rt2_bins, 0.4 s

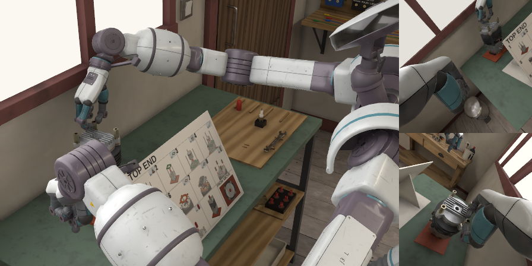R 874 26 253, 0 4 -100, 17 98 4, 8, tips 24 38 133, 26 79 136, 9 54 92. L 678 473 286, 0 0 -100, -87 50 0, 0, tips 29 -55 100, 26 -61 154, 8 -55 93. Base. Camera 178 1207 1038, 25 -82 -51, -95 -31 3

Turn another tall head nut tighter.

0 128 128 128 127 128 127 246 128 131 128 129 123 128 128 128 128 128 128 128 128 128 128 255 128 128 128 128 128 128 128 128 128 128 128 128
